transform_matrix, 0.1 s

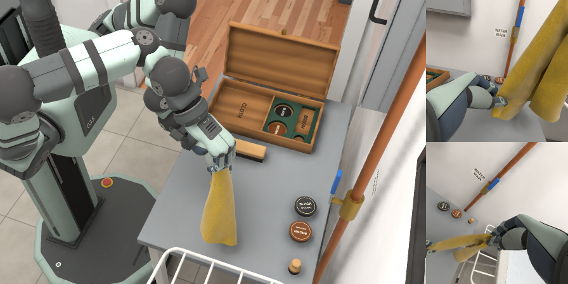R 499 -136 325, 0 0 -100, 95 -30 1, 0, tips 14 35 106, 18 49 105, 4 45 107, -11 40 103. L 484 -63 126, 40 -73 -55, -88 -47 0, 0, tips 12 -32 106, 18 -43 106, 3 -40 106, -11 -39 102. Base. Camera 659 -640 1049, -20 59 -78, 94 33 1
right matrix: 0.301 0.954 0.004 0.499 0.954 -0.301 -0.005 -0.136 -0.003 0.006 -1.000 0.325; gripper: 0.000; thumb: 0.014 0.035 0.106; index: 0.018 0.049 0.105; middle: 0.004 0.045 0.107; ring: -0.011 0.040 0.103
left matrix: 0.257 -0.880 0.398 0.484 -0.485 -0.474 -0.735 -0.063 0.836 -0.004 -0.549 0.126; gripper: 0.000; thumb: 0.012 -0.032 0.106; index: 0.018 -0.043 0.106; middle: 0.003 -0.040 0.106; ring: -0.011 -0.039 0.102
base: 0.000 0.000 0.000

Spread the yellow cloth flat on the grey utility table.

right matrix: 0.301 0.954 0.004 0.498 0.954 -0.301 -0.005 -0.136 -0.004 0.006 -1.000 0.326; thumb: 0.014 0.049 0.101; index: 0.018 0.044 0.103; middle: 0.004 0.039 0.104
left matrix: 0.260 -0.881 0.396 0.484 -0.492 -0.474 -0.730 -0.062 0.831 -0.005 -0.557 0.127; thumb: 0.014 -0.048 0.101; index: 0.017 -0.033 0.102; middle: 0.004 -0.035 0.104
